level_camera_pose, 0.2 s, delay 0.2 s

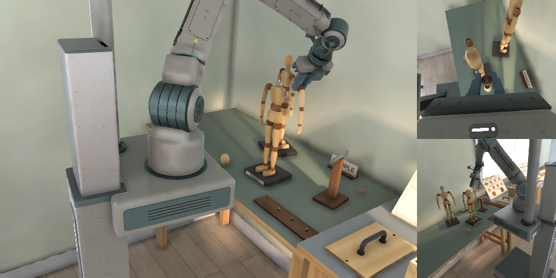R 311 337 1187, -20 83 52, 93 0 37, 23. Base. Camera 703, 2 41 91, 100 -4 0
R578584547480583552593500537023 B500500500

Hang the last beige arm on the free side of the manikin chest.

R573583552470583547583500555015
